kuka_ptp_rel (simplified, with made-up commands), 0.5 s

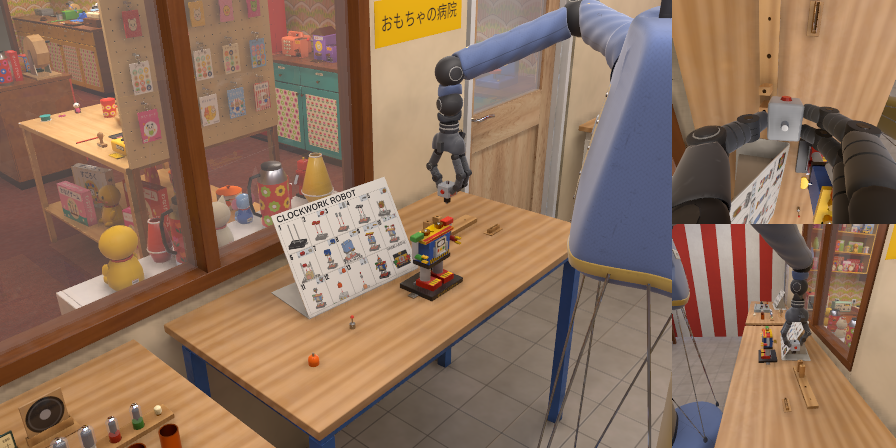R joints 103 69 -119 113 -73 -3 -29, 624 -500 216, 1 -1 -100, -95 31 -1, 38, tips 0 -30 176, 15 31 178, -15 30 178. Torso joints 881. Base. Camera 21 1373 1000, 43 -80 -42, -89 -45 -5

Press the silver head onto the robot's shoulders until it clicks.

PTP_REL {A1 1.85, A2 -8.77, A3 4.07, A4 10.65, A5 -3.39, A6 1.82, A7 19.26}
GRIP(22.9)
SET_torso({t1 -2.0})
